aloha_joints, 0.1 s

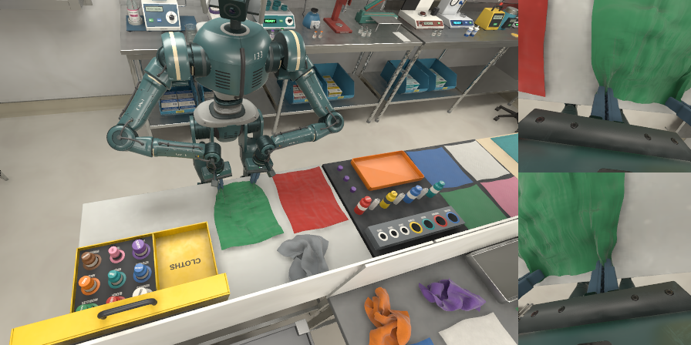R joints 44 43 -84 119 48 -76 77, 310 -109 22, 4 14 -99, -1 -99 -14, 2. L joints 50 29 -91 113 48 -78 86, 311 39 22, 4 -13 -99, -1 -99 13, 2. Torso joints 489. Base. Camera 961 -267 961, -57 28 -77, 30 94 13
[0.878, 0.511, -1.585, 1.976, 0.841, -1.356, 1.496, 0.02, 0.769, 0.743, -1.464, 2.078, 0.837, -1.325, 1.352, 0.02, 0.489, 0.000, 0.000, 0.000]

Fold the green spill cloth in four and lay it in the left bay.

[0.869, 0.508, -1.590, 1.977, 0.838, -1.358, 1.500, 0.00, 0.761, 0.740, -1.469, 2.080, 0.833, -1.329, 1.358, 0.01, 0.489, 0.000, 0.000, 0.000]
